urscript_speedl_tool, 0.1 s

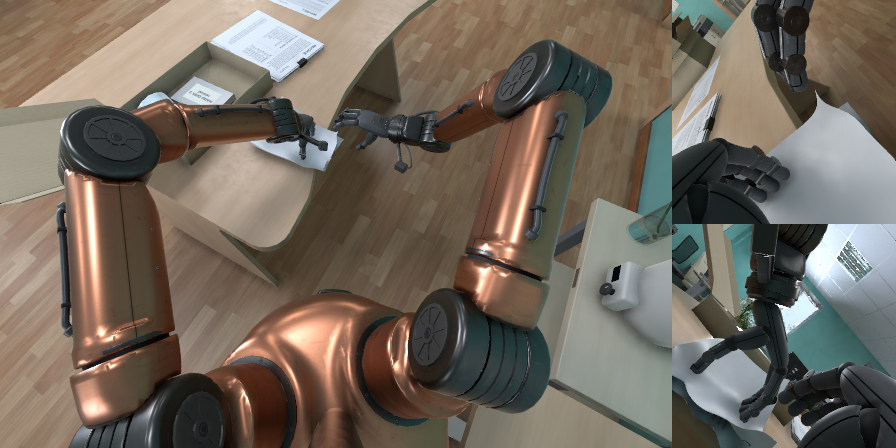R 32 606 544, -58 78 23, -72 -62 29, 66, tips 12 0 105, 18 79 105, 3 79 105, -10 80 102. L -75 639 550, 0 100 2, -21 2 -98, 66, tips 13 0 104, 17 -79 105, 3 -79 105, -11 -79 102. Camera 1401, 0 90 44, 100 0 0

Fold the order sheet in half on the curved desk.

speedl(in_tool([0.001, 0.030, 0.064, 0.31, 0.00, 0.01]), a=5) # right
rq_move(46) # right
set_thumb([0.000, 0.000, 0.000]) # right
set_index([0.000, 0.000, 0.000]) # right
set_middle([0.000, 0.000, 0.000]) # right
set_ring([0.000, 0.000, 0.000]) # right
speedl(in_tool([0.000, 0.000, 0.000, 0.00, 0.00, 0.00]), a=5) # left
rq_move(52) # left
set_thumb([0.000, 0.000, 0.000]) # left
set_index([0.000, 0.000, 0.000]) # left
set_middle([0.000, 0.000, 0.000]) # left
set_ring([0.000, 0.000, 0.000]) # left
